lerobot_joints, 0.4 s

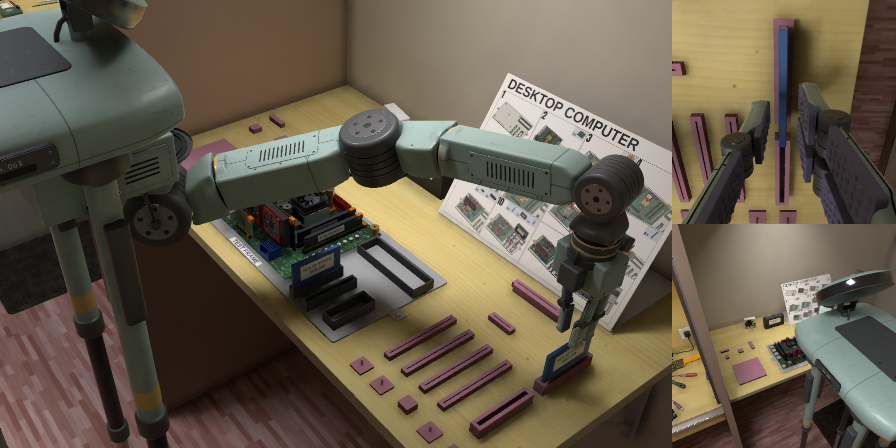R joints 30 107 93 46 76 99 -78, 617 -543 961, 0 0 -100, 0 -100 0, 20. Torso joints 620. Base. Camera -156 -1000 1761, 48 65 -60, 80 -59 0
{"j1.pos": 30.4, "j2.pos": 106.7, "j3.pos": 93.1, "j4.pos": 46.4, "j5.pos": 75.8, "j6.pos": 99.2, "j7.pos": -77.6, "grip.pos": 17, "t1.pos": 619.5, "forward.pos": 0.0, "left.pos": 0.0, "turn_left.pos": 0.0}

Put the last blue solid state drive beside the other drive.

{"j1.pos": 28.9, "j2.pos": 104.2, "j3.pos": 94.0, "j4.pos": 49.1, "j5.pos": 76.8, "j6.pos": 96.2, "j7.pos": -78.1, "grip.pos": 0, "t1.pos": 619.5, "forward.pos": 0.3, "left.pos": 0.1, "turn_left.pos": 0.0}
